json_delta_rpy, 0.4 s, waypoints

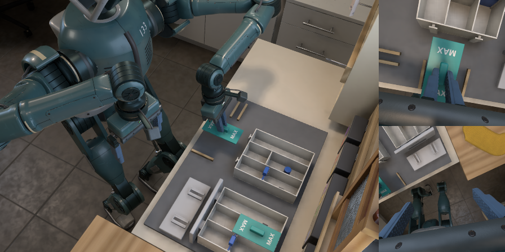R 379 -198 343, 0 1 -100, 0 -100 -1, 110. L 391 117 100, 25 6 -97, 24 -97 0, 13. Base. Camera 810 -496 1108, -40 44 -81, 73 68 0

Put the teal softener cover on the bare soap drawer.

{"right": {"position": {"x": 0.2, "y": 0.3, "z": 0.0}}, "left": {"position": {"x": 160.4, "y": 30.0, "z": 29.0}, "rotation": {"roll": 0.3, "pitch": -0.3, "yaw": 0.1}, "grip": 0.00}, "base": {"forward": -0.1, "left": 0.0, "turn_left": 0.0}}
